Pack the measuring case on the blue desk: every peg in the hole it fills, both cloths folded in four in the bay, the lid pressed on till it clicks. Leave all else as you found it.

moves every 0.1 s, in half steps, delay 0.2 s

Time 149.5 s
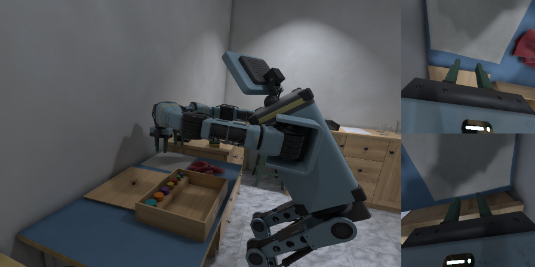C513 R474591550500600500406500533036e548540573 L457588500501600500594499467036e502535438

hold
hold
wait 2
R500510500 L502510501
R499522502 L502522501500498500500
R499542504500496500500 L504542501500496500500e498516499
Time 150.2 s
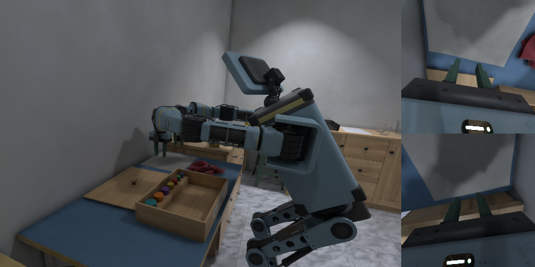C513 R474591550500600500406500533036e548540573 L457591500500600500594500467036e502537437

R499554504500494500500 L505552504500496500500e500520500
R499552504 L508552502500496500500e501522496
R498540501500498500500 L505540504
R500530500500498500500 L502530501
R500524500 L502524501
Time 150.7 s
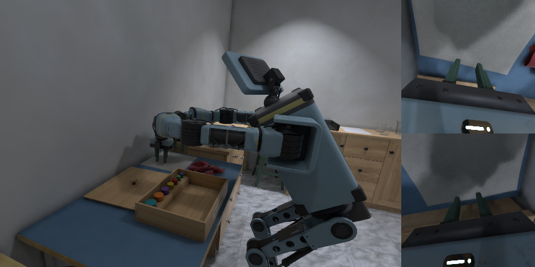C513 R474602551500600500405500530036e548546572 L459603501500600500595500470036e502542437

R500518500 L500518500
R500514500 L500514500
R500508500 L500508500
L500504500
hold
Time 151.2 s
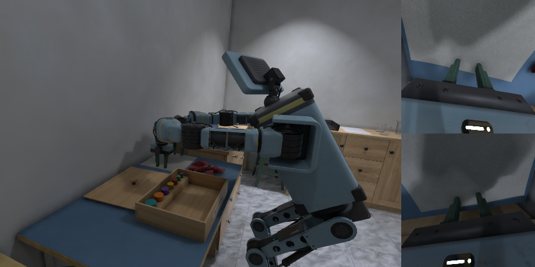C513 R474607551500600500405500530036e548548572 L459608501500600500595500470036e502544438

hold
R500506500 L500506500
R500508500500500500490 L500508500500498500490
R500508500500500500490 L500508500500498500490
R500510500500500500490 L498510499500500500490
R500508500500500500490 L498508499500500500490
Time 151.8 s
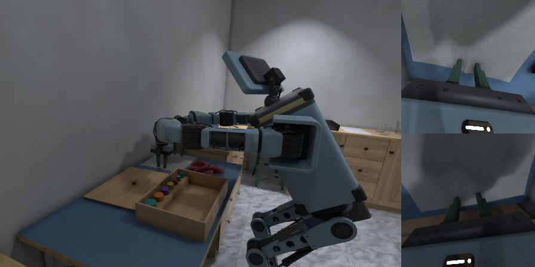C513 R474607551500600500405500530027e548548572 L459608501500600500596500471026e502544438

R500508500500500500490 L498508499500500500491
R498508501500500500492 L498508499500500500492
R498510501500500500492 L498510499500500500495
R498510499500500500495
R500510500
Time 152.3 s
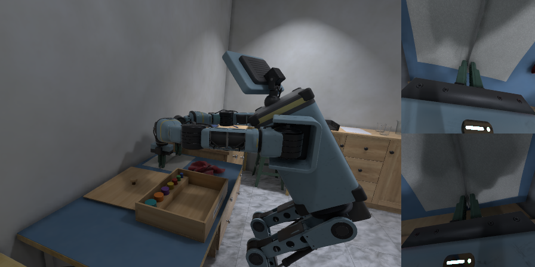C513 R474607551499600500405499530008e548548572 L459608501500600500596500471003e502544438

hold
hold
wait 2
R500496500 L498496499
R498480501 L498480499
R495456503 L496454501
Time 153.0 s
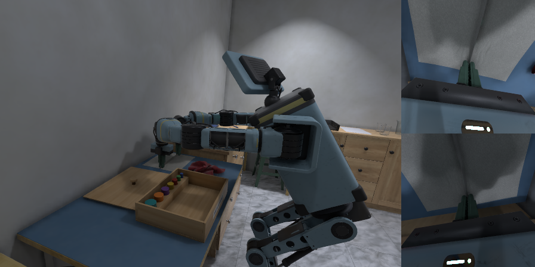C513 R474607551500600500404499530003e548548572 L459608501500600499596500471003e502544438

R493432502 L493432502
R482414503 L482414505
R473408507 L473408507
R471412508 L471412508
R478426506 L478426506
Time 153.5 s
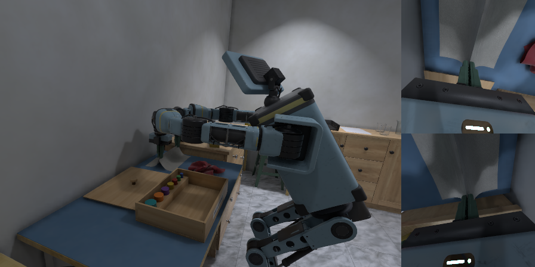C513 R471591552499600500404499530003e547542570 L456592502500600500596500471003e502538439

R498460501 L498462501e507474506
R518500495e509494534 L518500495
R534532491 L534532491
R544546490 L545546488
R549554487 L550552485
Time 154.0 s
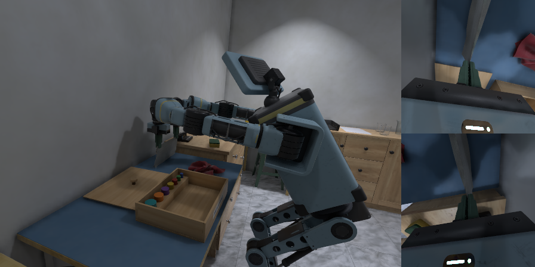C513 R472582551499600500404499529003e547534569 L456583502500600499596500471003e503532440

R552552485 L552554485
R552552485 L551552487e495518453
R551550487 L551550487501500498500e497512460
R549544487 L549544487
R549538487 L549540487
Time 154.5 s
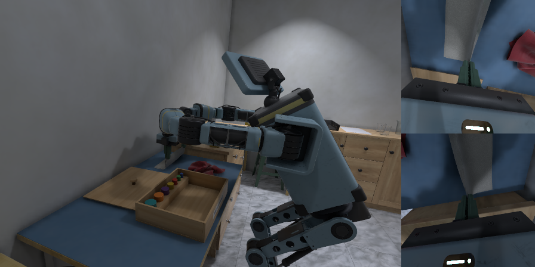C513 R485596547499600500404499530003e554542583 L470596498500600500596500471003e500537427

R547532486 L547532486
R545528488 L545526488
R538522490 L539522488
R529516492 L529516492
R516508494 L516508496
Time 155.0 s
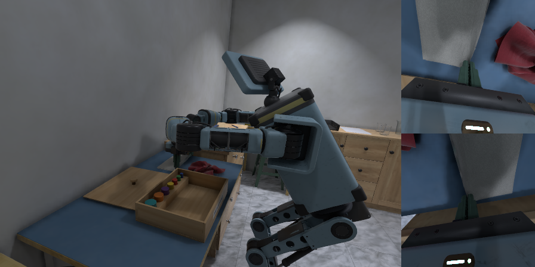C513 R497604544499600500405499530003e559547590 L482605494500600500596500471003e499541419

hold
hold
hold
hold
R498496501500500500522 L500498500500500500522
R498494501 L500492500
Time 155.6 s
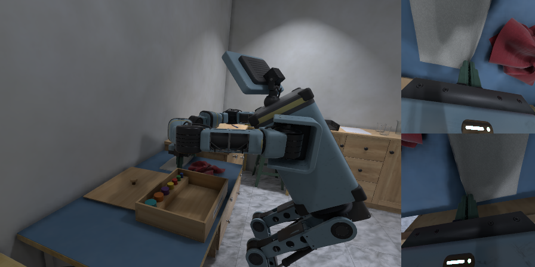C513 R499605543500600500405500530003e560548590 L484606493500600500596500471003e499541418

R498488501 L500486500
R500480500 L500478500
R500462500 L499462502
R504448499500500500511e501468504 L499448504500500500540e500470500
R521446493 L500456506500496500540e501472504
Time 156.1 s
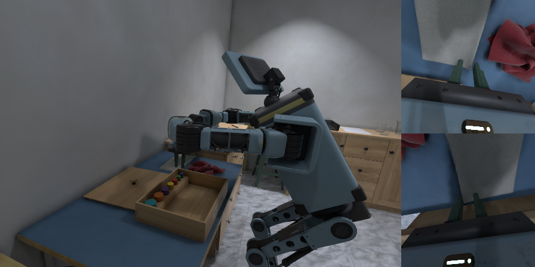C513 R499600543500600500404500530025e560546590 L484600493500600500596500471025e499539418

R541452489 L501472511500490500540
R562460480 L500484515500480500527
R582466475 L498488514500470500500
R591468472 L498490516500464500500
R593468472 L499492518500464500500
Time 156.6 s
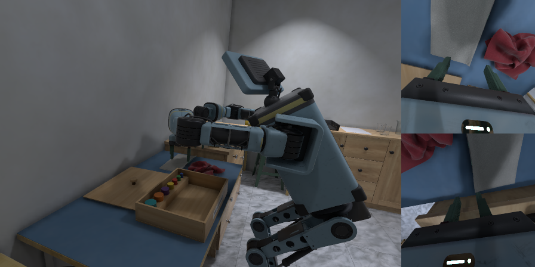C513 R512588539499600500404499530036e564540595 L484593496500600500599500485080e499534421

R587470472e519480520 L500496523500464500500
R575472475 L498496522501462498500
R555480482499500498500 L500494523501462498500e502492521
R534488489 L498494522500464500500e503492519
R516496496 L498496522499464502500e503496519
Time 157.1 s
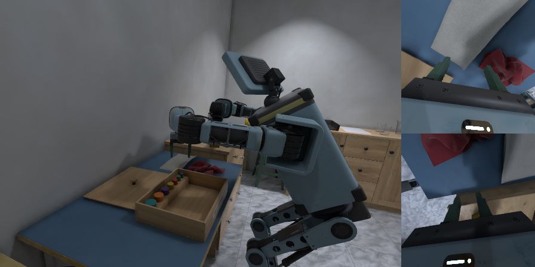C513 R532581532499600501404499529036e568536599 L484591501501600500599499516080e500534425

R504498499 L500496523500464500500e504494524
L498494522500464500500
L498494522502462501500
L500496523500462500500
L500494523500464500500
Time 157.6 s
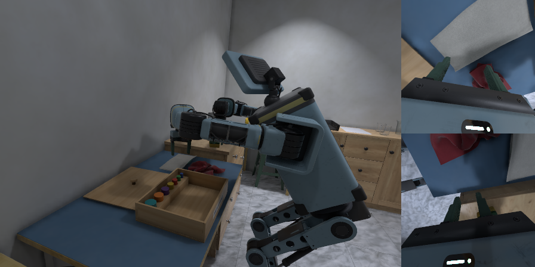C513 R535580531500600500404500530036e569535600 L483590507500600500588500548080e501532432

L500494523500464500500
L498494522502464501500
L497494524502464501500
L498496522500462500500e507490527
L500496523500462500500
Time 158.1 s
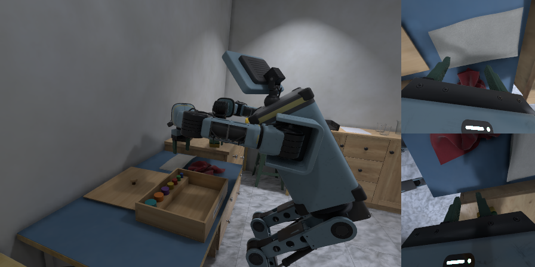C513 R535580531500600500404500530036e569535600 L483588513500600500566500575080e502532438

L498494522500464500500
L498496520500468500500
L499496518500470500500
L500496515500478500500
L500498508500486500500
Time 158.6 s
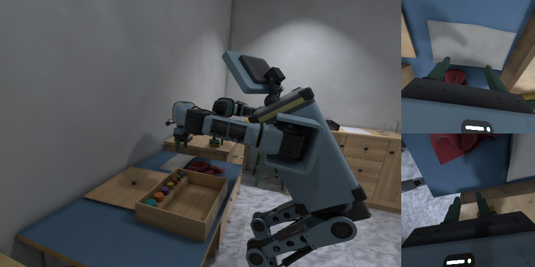C513 R535580531500600500404500529036e569535600 L483587520500600500535500594080e505531446

hold
hold
hold
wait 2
L498512501
L493526502
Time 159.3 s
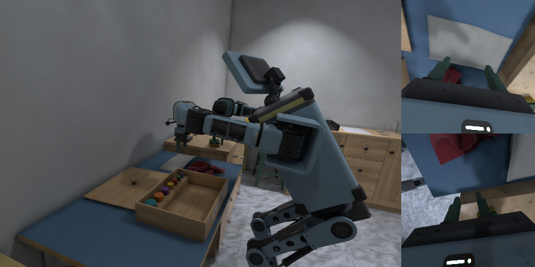C513 R535580531500600500404500530036e569535600 L483587521500600500529500596080e505531447

L489550503
L485566502
L485570502
L487558503e504524509
L493542502e502516507
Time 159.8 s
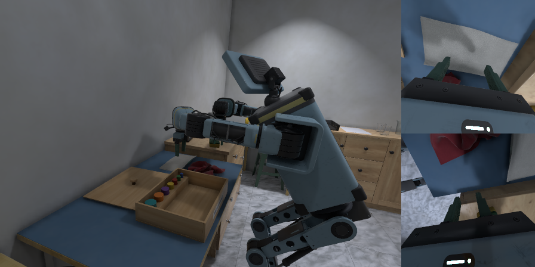C513 R535580531500600500404500530036e569535600 L481598521500600500529500596080e505539449

L498526501
L500520500
L498516499
L498510499
L500504500
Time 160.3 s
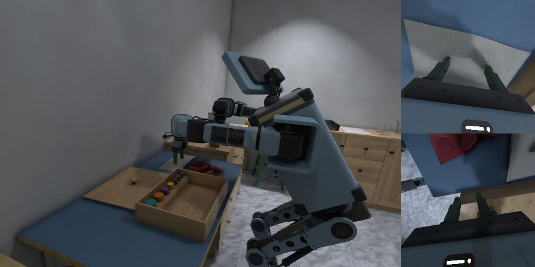C513 R535580531500600500404500530036e569535600 L479608522500600500529500596080e506542450

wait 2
L500506500
L500508500500500500490
hold
L501508498500500500490
L501508498500500500490
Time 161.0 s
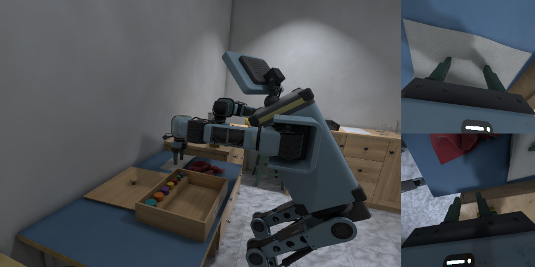C513 R535580531500600500404500529036e569535600 L479608522500600500529500596070e506542451

L500508500500500500490
L500508500501500498490
L500508500501500498490
L501508498500500500490
L500508500500500500490
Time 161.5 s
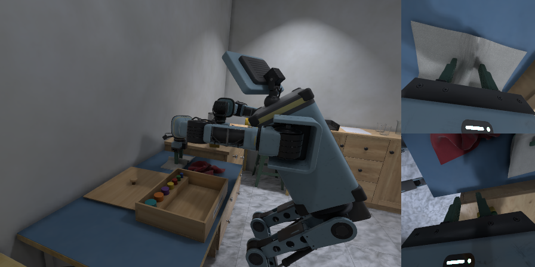C513 R535580531500600500404500529036e569535600 L479608522500600500529500596046e506542450

L500508500500500500490
L500508500500500500490
L501508498500500500490
L501508498500500500490
L500508500501500498490
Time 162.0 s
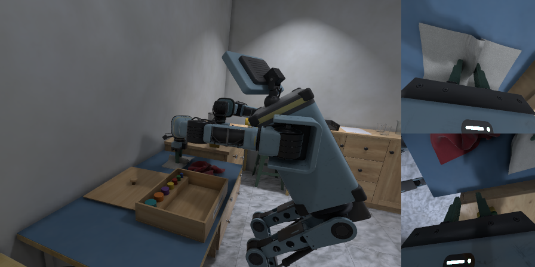C513 R535580531500600500404500530036e569535600 L479608522500600500530500596022e506542450

L500510500501500498491
L502510501500500500494
hold
L501510498
hold
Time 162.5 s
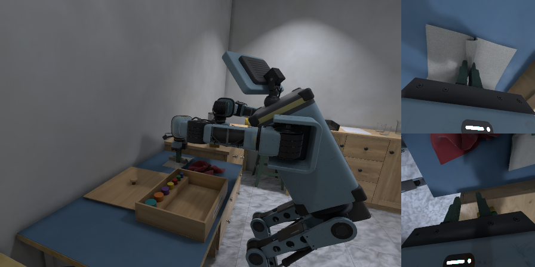C513 R535580531500600500404500530036e569535600 L479608522500600500530500596005e506542450

L501508498
L501496498
L501480498
L500454500
L502434501
L502420501e500452500
L500416500
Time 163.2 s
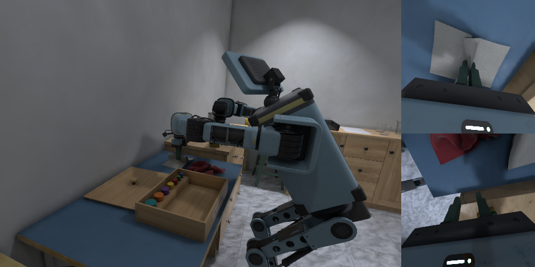C513 R535580531500600500404500530036e569535600 L479601522500600500530500596005e505540450

L500412500
L502416501
L502434501
L499458502
L498482499
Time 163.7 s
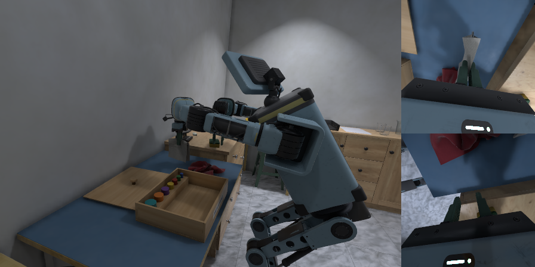C513 R535580531500600500404500530036e569535600 L479579522500600500530500595005e506529449

hold
L500500500
hold
hold
hold
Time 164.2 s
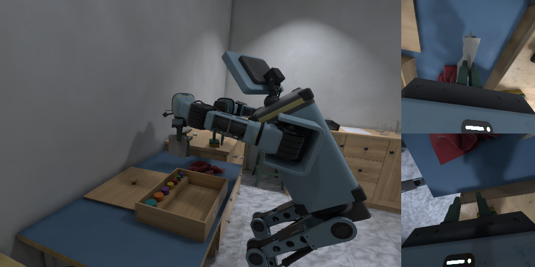C513 R535580531500600500404500530036e569535600 L479575522500600500530500595005e507526450

hold
hold
hold
hold
hold
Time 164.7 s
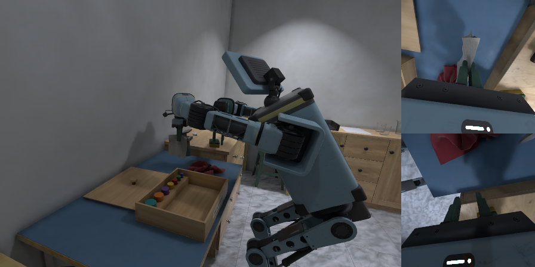C513 R535580531500600500404500530036e569535600 L479575522500600500530500595005e507526450

hold
hold
hold
hold
hold
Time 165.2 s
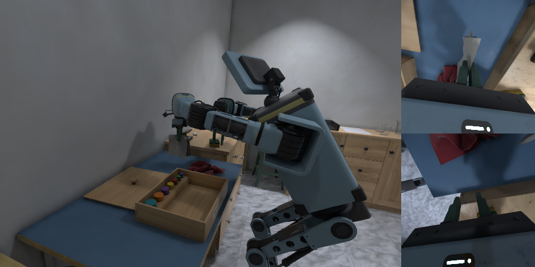C513 R535580531500600500404500530036e569535600 L479575522500600500530500595005e507526450

hold
hold
hold
hold
L500488500
